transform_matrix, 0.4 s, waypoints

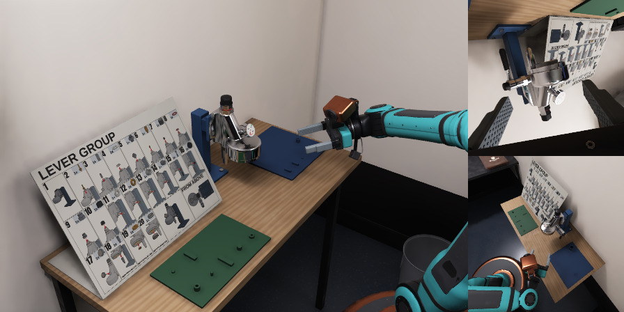R 498 93 174, 44 87 -22, -89 45 1, 90. Base. Camera -399 919 906, 70 -45 -55, -55 -84 -1
matrix: -0.104 -0.892 0.440 0.498 -0.194 0.452 0.871 0.093 -0.976 0.005 -0.220 0.174; gripper: 0.090
base: 0.000 0.000 0.000

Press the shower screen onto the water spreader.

matrix: -0.105 -0.893 0.438 0.494 -0.195 0.450 0.871 0.086 -0.975 0.006 -0.221 0.179
